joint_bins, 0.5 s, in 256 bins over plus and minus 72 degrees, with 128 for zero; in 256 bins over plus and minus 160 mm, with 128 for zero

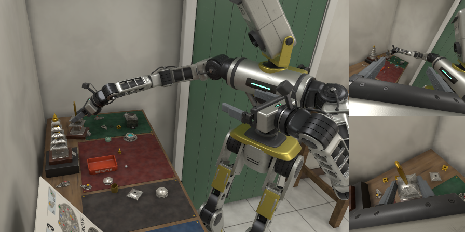R joints -4 66 6 79 -150 50 51, 440 -698 97, 50 -58 -64, -75 -66 1, 53. L joints 59 31 -20 92 -50 84 -35, 420 88 441, -25 -97 -7, -96 24 12, 110. Torso joints 422. Base. Camera 1077 398 750, -69 -56 -46, -65 75 6

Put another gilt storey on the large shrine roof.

122 129 132 132 128 130 130 158 128 128 128 128 128 128 128 255 128 128 128 128
